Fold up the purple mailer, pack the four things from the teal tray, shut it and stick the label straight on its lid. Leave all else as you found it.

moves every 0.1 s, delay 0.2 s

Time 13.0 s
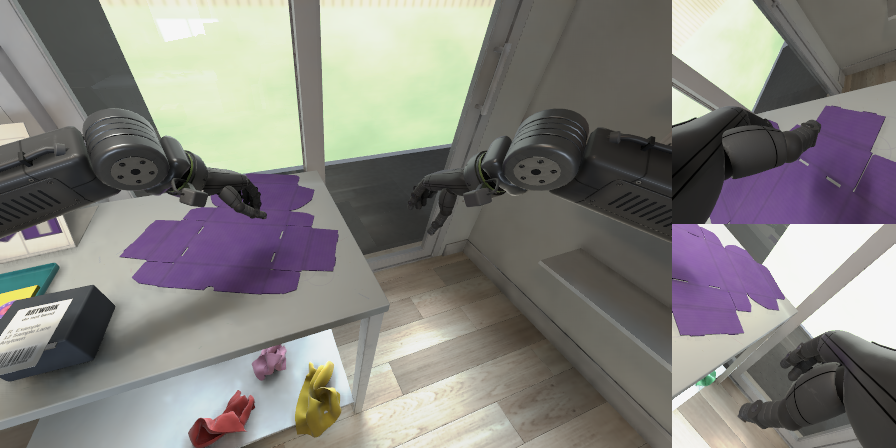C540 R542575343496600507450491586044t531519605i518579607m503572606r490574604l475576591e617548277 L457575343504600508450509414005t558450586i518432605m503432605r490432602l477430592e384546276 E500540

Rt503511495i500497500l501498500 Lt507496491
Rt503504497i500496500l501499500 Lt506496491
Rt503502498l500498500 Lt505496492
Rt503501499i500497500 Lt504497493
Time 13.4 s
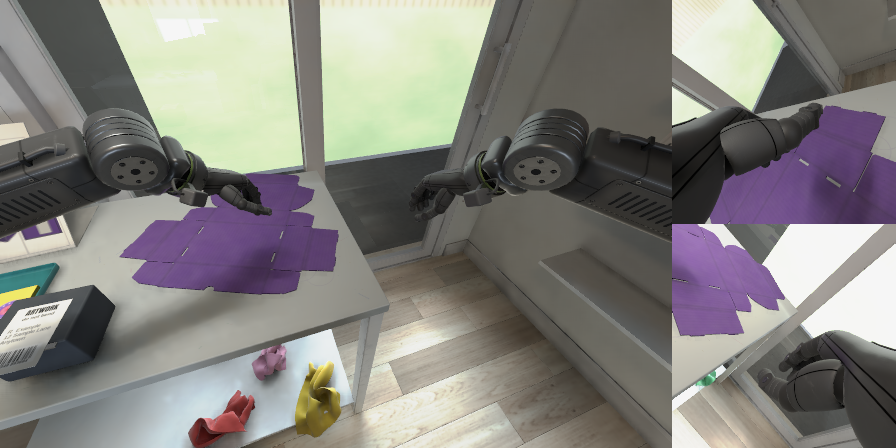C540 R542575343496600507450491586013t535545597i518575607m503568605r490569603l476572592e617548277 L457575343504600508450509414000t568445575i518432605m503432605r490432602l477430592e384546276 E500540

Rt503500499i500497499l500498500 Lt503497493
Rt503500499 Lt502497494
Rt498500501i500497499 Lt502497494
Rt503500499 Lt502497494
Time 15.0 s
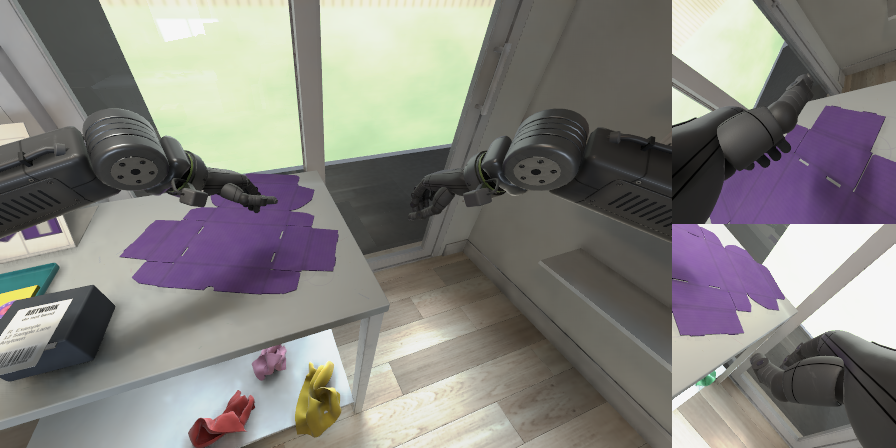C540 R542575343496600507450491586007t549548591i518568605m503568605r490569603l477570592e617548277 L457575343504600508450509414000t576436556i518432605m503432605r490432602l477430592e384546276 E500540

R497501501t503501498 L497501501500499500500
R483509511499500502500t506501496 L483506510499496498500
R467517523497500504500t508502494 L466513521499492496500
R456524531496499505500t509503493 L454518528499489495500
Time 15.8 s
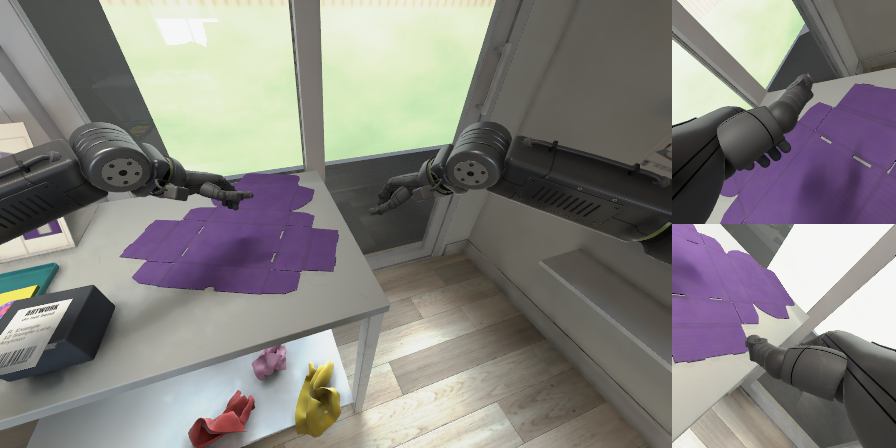C540 R527584354490599502450493586003t564552581i518568605m503568605r490568603l477570592e607551289 L442582353509599506463509408000t576436556i518432605m503432605r490432602l477430592e381550272 E500540

R451526534497500506500t505504491e452513531 L450519530499487496500
R451527534497500506500t504503493 L450520531499487495500e503506506
R452527534497500506500t503503494 L451520531499487495500e505506509
R454528533497500506500t503502494 L451519531499487495500e508506515
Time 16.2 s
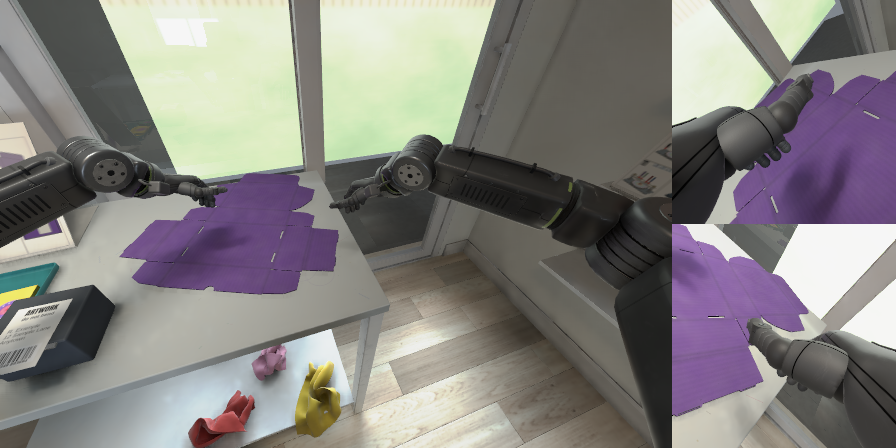C540 R509593366483598496450495586000t572557570i518568605m503568605r490568603l477570592e591554301 L424589364515599505478509403000t576436556i518432605m503432605r490432602l477430592e380554271 E500540

R459529531498500506500t502503494 L451519531499487496500e511507519
R471532526t502503494 L451519531499488496500
R485534519500500503500t501503495 L452519531499488496500
R496525510t501503495 L455520530499488496500
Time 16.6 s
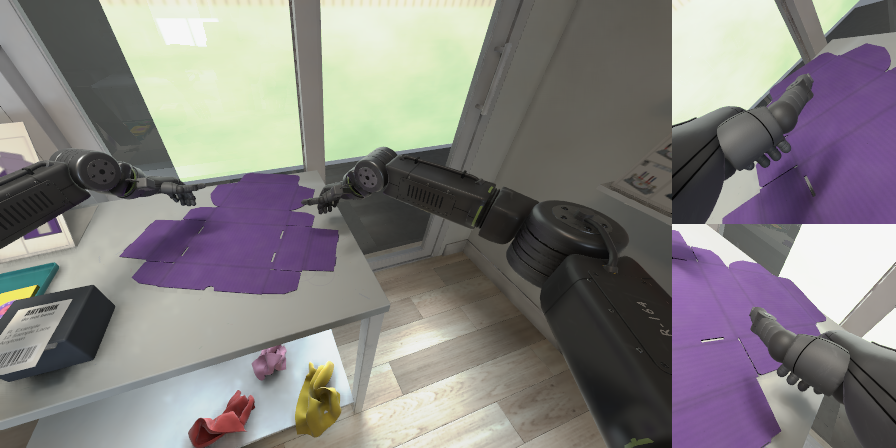C540 R493603378477597491449496586000t575561562i518568605m503568605r490568603l477570592e573561309 L406596376521598506494507400000t576436556i518432605m503432605r490432602l477430592e383556275 E500540

Rt501502496 L460522528499489497500
R501503500501501500500 L473527522500492498500
L487530516
L497523509
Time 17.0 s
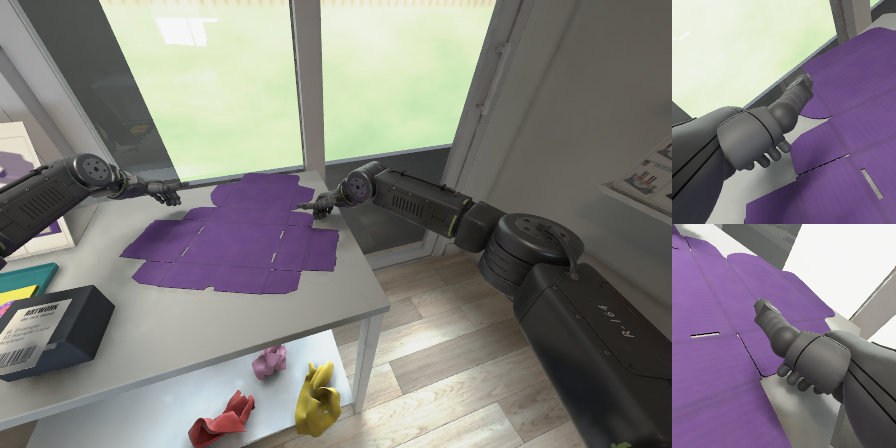C540 R491611382475596491450495586000t576564556i518568605m503568605r490568603l477570592e565567310 L390604386525597506508505400000t576436556i518432605m503432605r490432602l477430592e390560285 E500540

hold
L502502500500499501500
hold
hold
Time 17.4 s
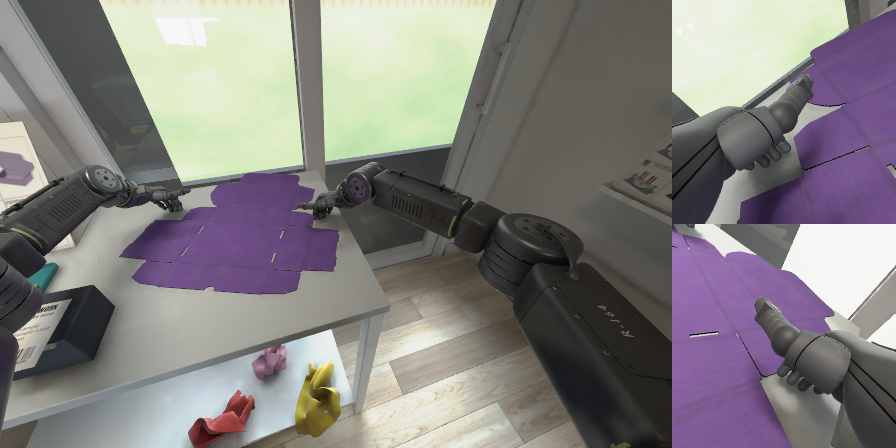C540 R491611382475596491450495587000t577564556i518568605m503568605r490568603l477570592e565567310 L388611390526596508510505401000t576436556i518432605m503432605r490432602l477430592e396565291 E500540

hold
R501499499
L502498499
R502498499 L503497499
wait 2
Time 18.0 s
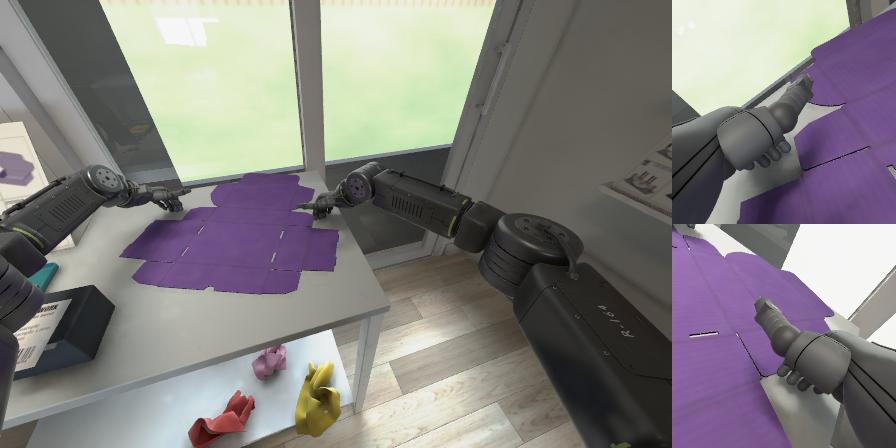C540 R491611382475596491450495587000t577564556i518568605m503568605r490568603l477570592e565567310 L388611390525597507511505401000t576436556i518432605m503432605r490432602l477430592e397565291 E500540

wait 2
R501501498
R501502498
R501503498
R501504499
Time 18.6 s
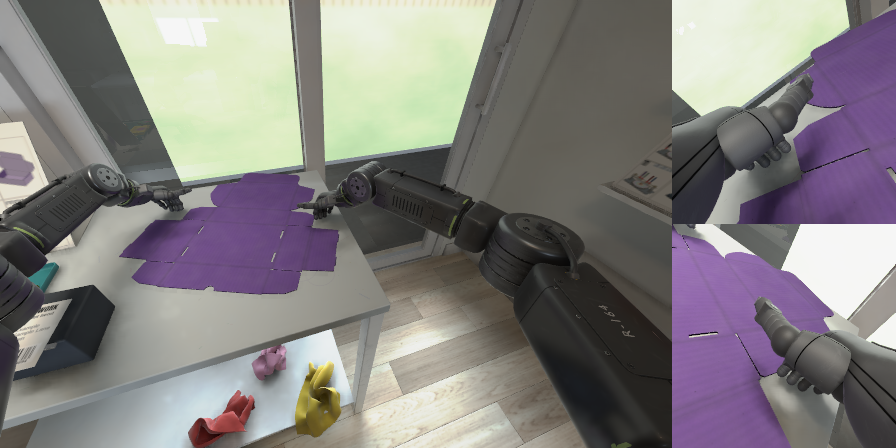C540 R491611382475596491450495587000t577564556i518568605m503568605r490568603l477570592e565567310 L389611390525597507511505401000t576436556i518432605m503432605r490432602l477430592e397564291 E500540

R501504499
R501504498
R501503498
R501503498
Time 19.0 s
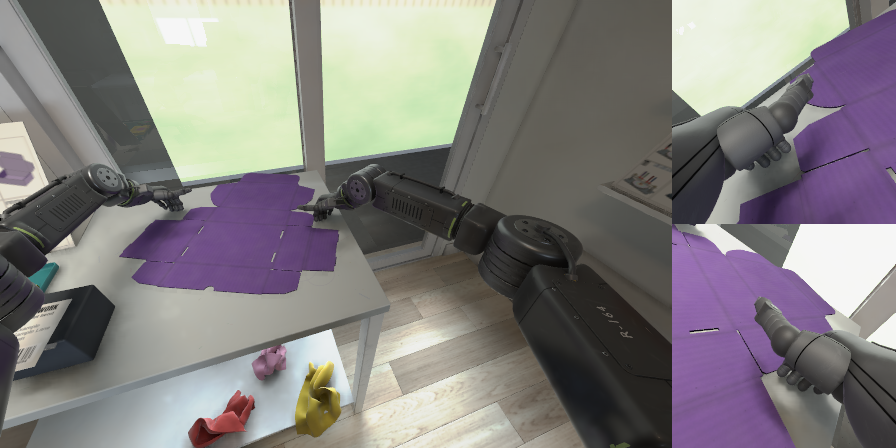C540 R491613382475596491450495587000t577564556i518568605m503568605r490568603l477570592e565568310 L389611390525597507511505401000t576436556i518432605m503432605r490432602l477430592e397564291 E500540

R501503499
R500503498
R500504498
R501505498r500500499
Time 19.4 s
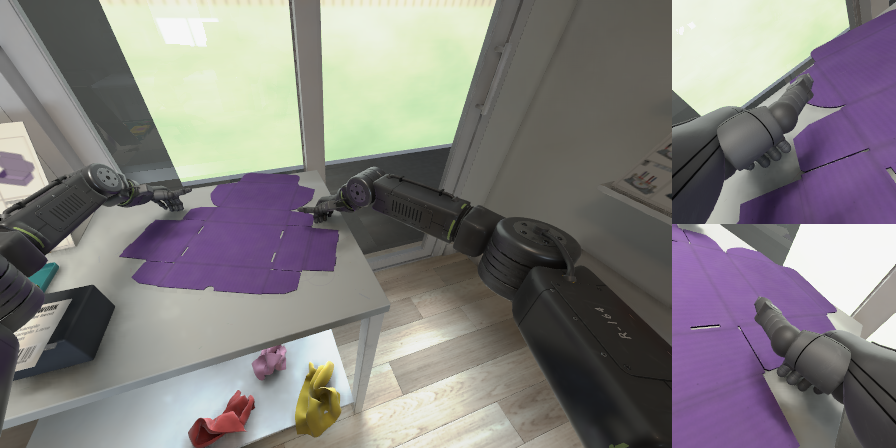C540 R491614381475596491450495587000t577564556i518568605m503568605r490568603l477570592e565568310 L389611390525597507511505401000t576436556i518432605m503432605r490432602l477430592e397564291 E500540

R501499499
Rr499499500
Rr499498501
Rm500500501r500499501
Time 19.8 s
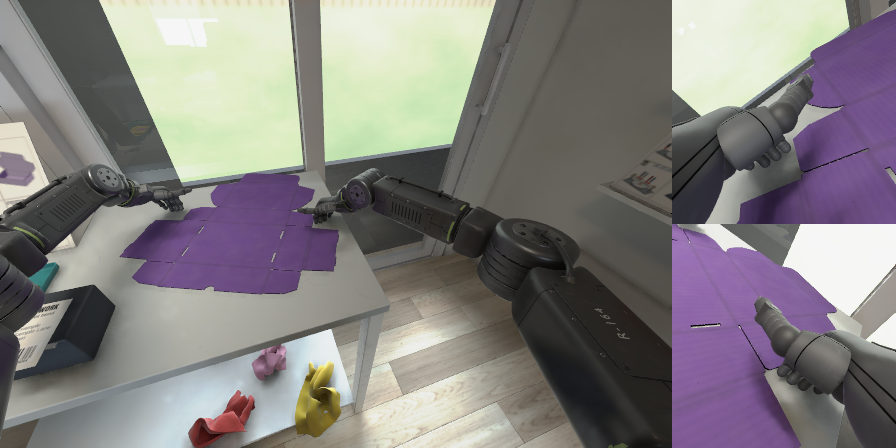C540 R491615382475597492450494586000t577564556i518568605m504568605r490569602l477570592e565569310 L389611390525597508511505401000t576436556i518432605m503432605r490432602l477430592e397564292 E500540

hold
Rr501500500
R500500497 L502501498
R496501493m500500499r501501500 L504508496
R494502490r500501500 L506512493
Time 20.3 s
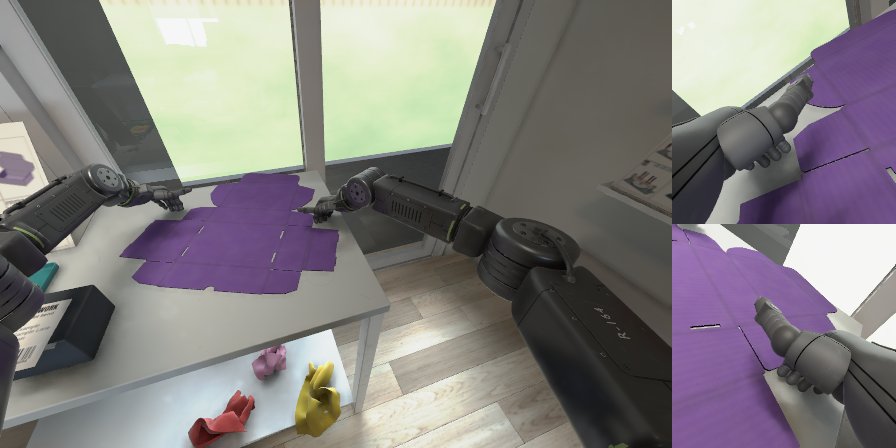C540 R491614382475597491450495587000t577564556i518568605m503568606r490568602l477570592e565569310 L389611390525597507511505401000t576436556i518432605m503432605r490432602l477430592e397564291 E500540

R492502487m500500499r499500500 L508509487
R496501486 L512503481
R505501484r499498500 L519500474
R516501483m500500501r499496500 L525499470
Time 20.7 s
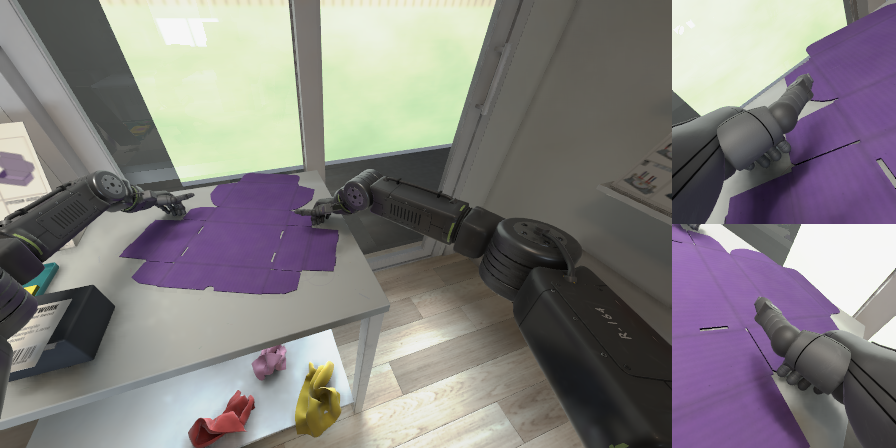C540 R489614379475597492450494587000t577564556i518568605m503568605r490569602l477570592e566568310 L390614388525597507511505401000t576436556i518432605m503432605r490432602l477430592e394566289 E500540

R524501484r499495500 L528499469
R527501485r500494500 L528499469m500501501
R527501485 L527500469m500502501
R525502484r501498500 L525500468m500504501
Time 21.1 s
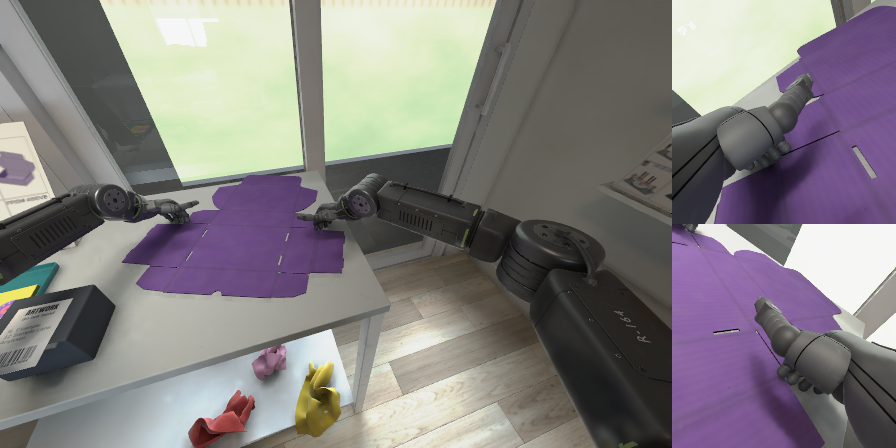C540 R493614374475597492450494587000t577564556i518568605m503568605r489568602l477570592e573568309 L397614379524597508511506401000t576436556i518432605m503431605r490432602l477430592e385564278 E500540

R523502483m500498499r501502501e525498490 L523501466m500505500
R522502483r502505501 L521501465
R520501482m499498499r501507500 L520501464m500504499
R519502482m499500500r499505500 L519501463m501502499
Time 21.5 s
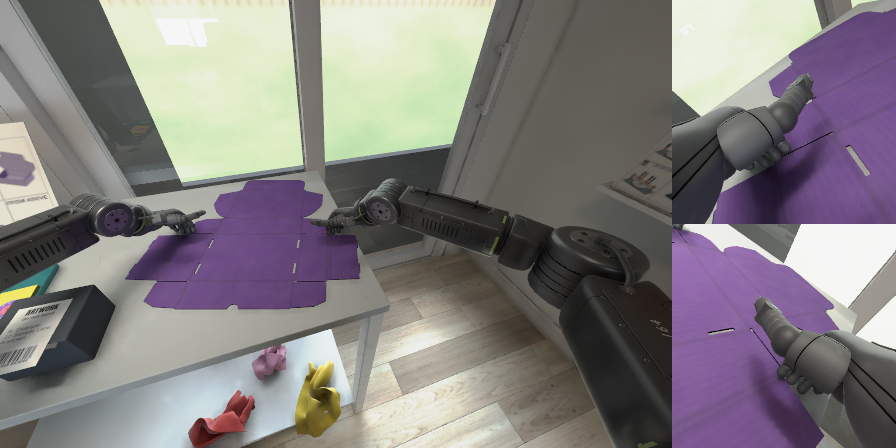C540 R501615369475597492450494586000t577564556i518568605m504568605r490566602l477570592e583568305 L406614369524597509511506401000t576436556i518432605m503433606r490432602l477430592e379562269 E500540

R517501481m500501501r497500499 L517501462m501499499
R515501480m501502501r496495499 L516500462m501496499
R513501480m501501501r497492499 L514500462m500493500
R511501480m501500501 L513500462m499493500
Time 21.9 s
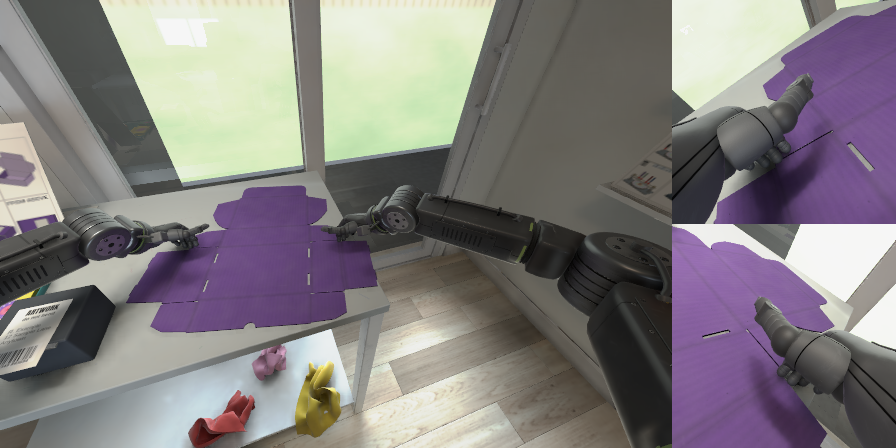C540 R507615363475597492450494587000t577564556i518568605m503567605r490574602l477570592e591568302 L412614356525597509511506401000t576436556i518432605m504435605r490432602l477430592e375562260 E500540

R509501480m500497501r499496500 L512499462m498496501
R508501480m499495500 L511499463m497501502
R506502481m498492499 L510500464m499505502
R506502482m498491498 L509500465m500509501r500501500
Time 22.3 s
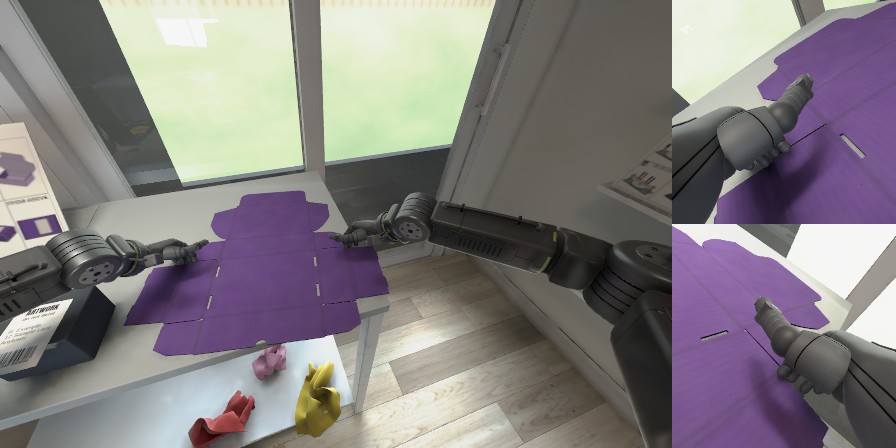C540 R511615357475597492450494587000t577564556i518568605m504571606r487566601l477570592e596568298 L417614343525597508511506401000t576436556i518432605m503427605r490431602l477430592e372561250 E500540

R505502483m499492498 L508501467m501509500
R504501484m500496499e508499494 L507501469
R503501485m501502500e507497495 L506501471
R502501486m501508501 L506501473
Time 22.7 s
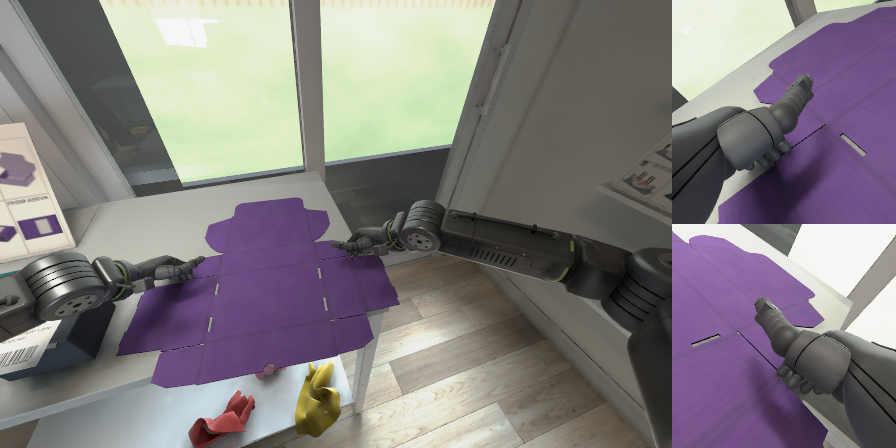C540 R513615351475597492450494586000t577564556i518568605m502562604r487567601l477569592e600568295 L420614331525597509511506401000t576436556i518432605m502432606r490432602l477430592e371560241 E500540

R502501487m502510501 L505501475
R501501489m502510501e503501497 L505501478e500501483
R501502491m501506501e502501498 L504501481
R500502494m500500501 L503501485
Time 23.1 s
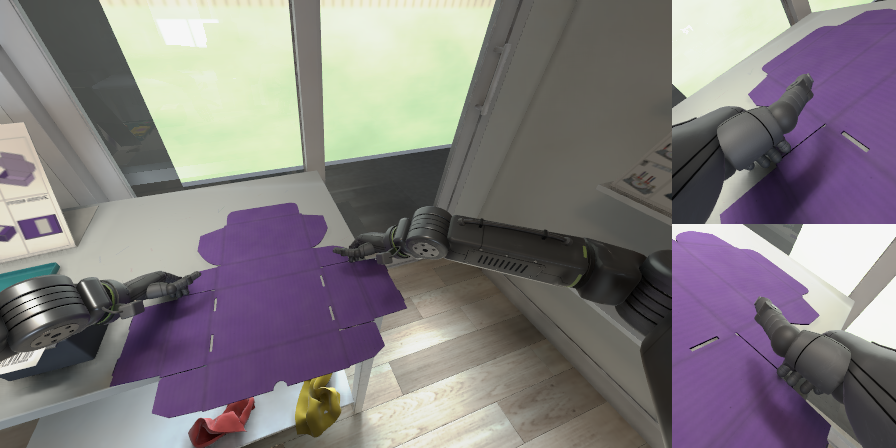C540 R514615346475597492450494586000t577564556i518568605m503568605r487567601l477570592e603567293 L422614321525597508511506401000t576436556i518432605m503434606r490432602l477430592e371558233 E500540

R500502495m499496500 L502501489
R501500498m499494500 L500500494
R502496501m498491499 L497496498
R504488504m498489498 L494487501
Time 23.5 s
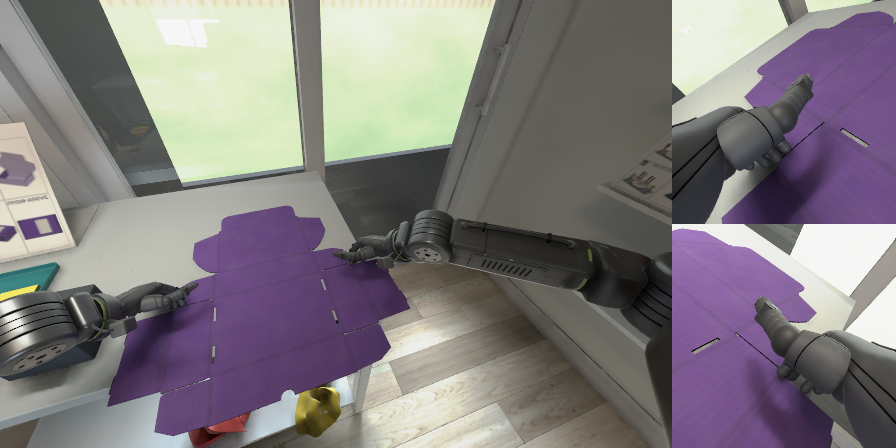C540 R514615344475597492450494586000t577564556i518568605m504572606r487567601l477570592e603567293 L423614315525597508511506401000t576436556i518432605m503434606r490432602l477430592e371558228 E500540

R507474505m499490498 L492474501
R508468503m501500500 L492468499
R506476501m501506501 L495477498r500499500
L498489498
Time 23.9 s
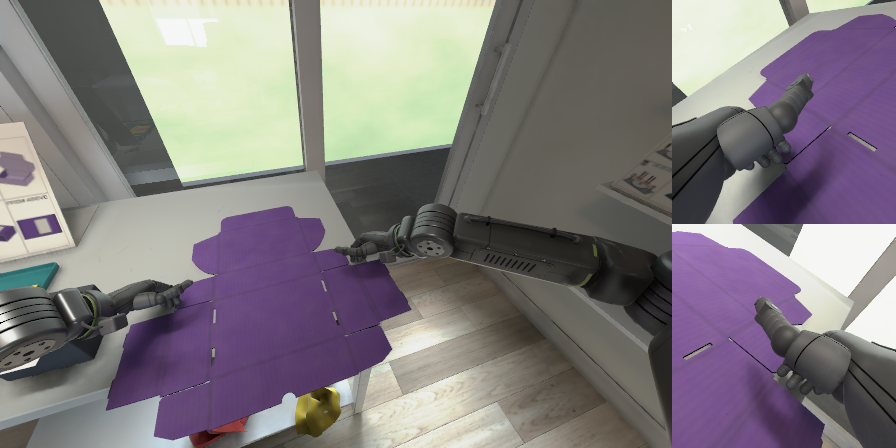C540 R515611345475597491450495587000t577564556i518568605m502561604r487566601l477569592e604566292 L421610315525597507511505401000t576436556i518432605m503436606r490432602l477430592e371558226 E500540

Rm500504501
hold
Rm500501500
hold
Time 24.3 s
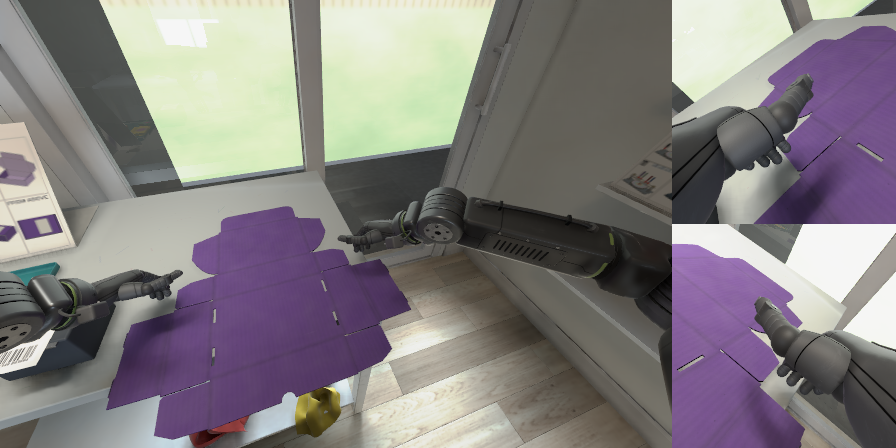C540 R516605346475596491450495587000t577564556i518568605m503567605r487566601l477569592e605563292 L420604315525597507511505401000t576436556i518432605m503436606r490432602l477430592e372557224 E500540

hold
L500500500
L499500500
hold
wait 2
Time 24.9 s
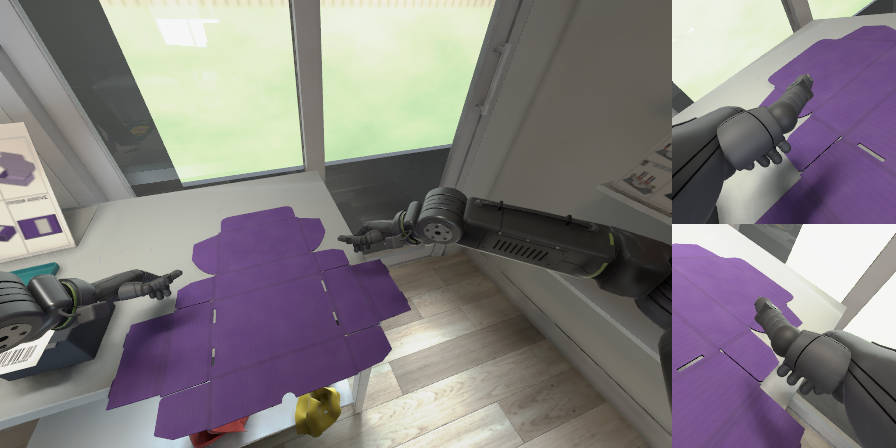C540 R516605346475596491450495587000t577564556i518568605m503567605r487566601l477569592e605563292 L420605315525597507511505401000t576436556i518432605m503436606r490432602l477430592e372557224 E500540

hold
R501497499 L501497499
R501491499e500491500 L501492499e500495501
R500484499e500483500 L501485499e500487501
R500477499e500476500 L500477499e500478501
R500472499e500472500 L500471499e500473501
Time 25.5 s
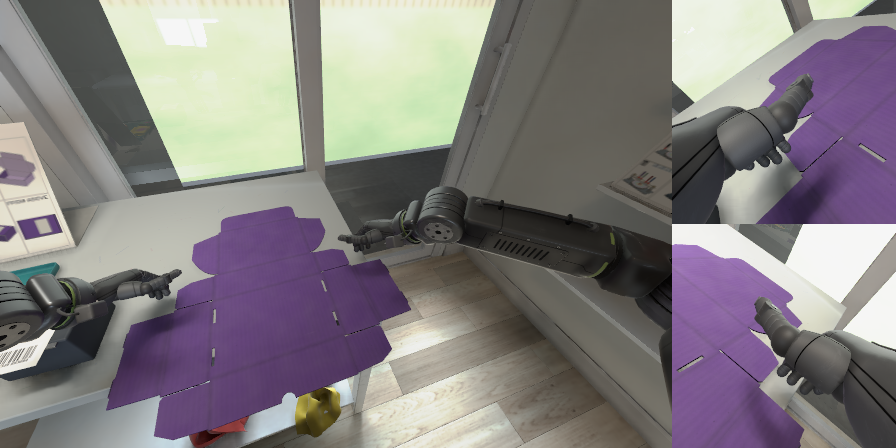C540 R516604346475596491450495587000t577564556i518568605m503567605r487566601l477569592e605563292 L420604315525597507511505401000t576436556i518432605m503436606r490432602l477430592e372557224 E500540

R501467499e500470500 L500466499e500472500
R501467499e500470500 L501466499e500472501
R501468499e500471500 L501468499e500472501
R501471499e500472500 L501471499e500472501
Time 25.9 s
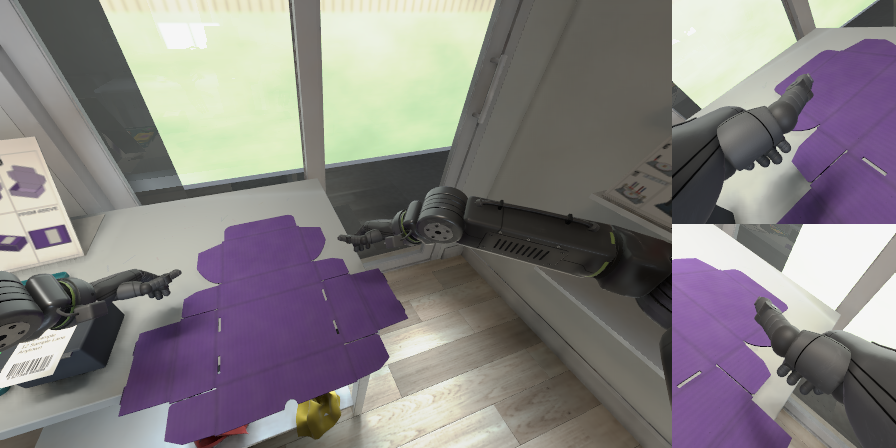C540 R516604346475596491450495587000t577564556i518568605m503567605r487566601l477569592e605562292 L419604315525597507511505401000t576436556i518432605m503436606r490432602l477430592e372558224 E500540

R500471499e500472500 L501472499e500472501
R500472499e500473500 L501472499e500472501
R500472499e500472500 L500472499e500472501
R501471499e500472500 L500471499e500472501
